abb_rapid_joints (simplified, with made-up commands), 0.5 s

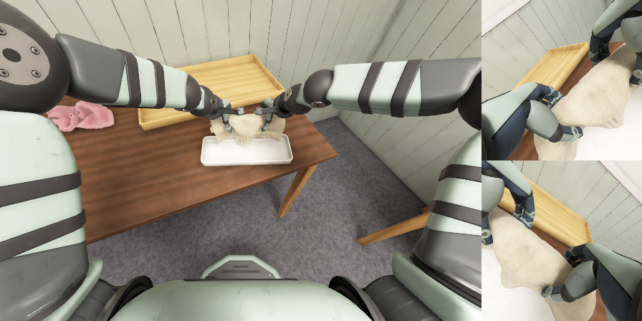R joints 133 22 45 101 32 2 -11, 579 -74 102, 3 25 -97, 99 9 5, 50, tips 12 8 105, 18 71 105, 3 71 105, -11 69 103. L joints 144 -1 24 102 11 -1 13, 576 37 103, 5 -24 -97, -100 2 -5, 50, tips 13 -7 104, 18 -70 105, 3 -69 105, -10 -67 102. Torso joints 601. Base. Head 0 55. Camera 127 -1 523, 57 0 -82, 0 -100 0
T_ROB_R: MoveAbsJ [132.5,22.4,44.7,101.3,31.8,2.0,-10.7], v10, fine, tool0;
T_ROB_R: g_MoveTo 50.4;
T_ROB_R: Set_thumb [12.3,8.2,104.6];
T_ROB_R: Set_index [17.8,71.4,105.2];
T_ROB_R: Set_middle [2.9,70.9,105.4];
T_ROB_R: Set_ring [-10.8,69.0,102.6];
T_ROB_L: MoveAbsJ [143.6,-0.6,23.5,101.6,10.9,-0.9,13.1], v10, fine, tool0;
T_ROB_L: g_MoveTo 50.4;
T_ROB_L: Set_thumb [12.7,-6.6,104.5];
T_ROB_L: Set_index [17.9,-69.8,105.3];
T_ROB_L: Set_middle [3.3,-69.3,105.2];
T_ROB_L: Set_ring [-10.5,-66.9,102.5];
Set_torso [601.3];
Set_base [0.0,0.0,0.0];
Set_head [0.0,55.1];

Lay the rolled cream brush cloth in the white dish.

T_ROB_R: MoveAbsJ [130.5,22.1,43.9,101.0,30.5,3.9,-11.1], v40, fine, tool0;
T_ROB_R: g_MoveTo 35.2;
T_ROB_R: Set_thumb [12.9,22.4,103.5];
T_ROB_R: Set_index [17.7,64.6,104.6];
T_ROB_R: Set_middle [3.1,67.0,105.0];
T_ROB_R: Set_ring [-10.3,66.0,102.1];
T_ROB_L: MoveAbsJ [141.2,-1.0,23.0,101.0,10.5,1.0,12.8], v40, fine, tool0;
T_ROB_L: g_MoveTo 35.8;
T_ROB_L: Set_thumb [13.6,-20.6,103.5];
T_ROB_L: Set_index [17.7,-61.8,104.7];
T_ROB_L: Set_middle [3.5,-66.3,104.9];
T_ROB_L: Set_ring [-10.2,-64.1,102.2];
Set_base [0.0,0.1,0.0];
